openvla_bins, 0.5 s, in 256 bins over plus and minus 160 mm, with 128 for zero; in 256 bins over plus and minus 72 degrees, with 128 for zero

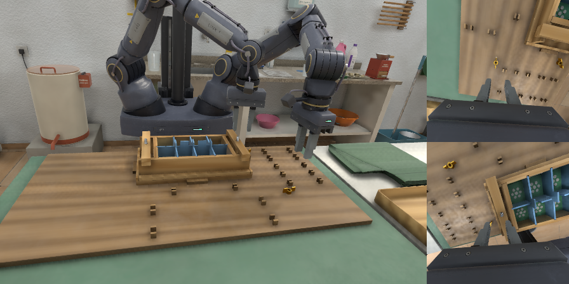R 90 -48 831, -7 90 43, -100 -7 -3, 33. L 240 23 707, -7 90 43, -32 -43 84, 30. Base. Camera 452, 7 -90 -43

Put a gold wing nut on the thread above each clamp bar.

151 160 183 124 185 155 71 117 158 135 128 128 128 69 128 128 128
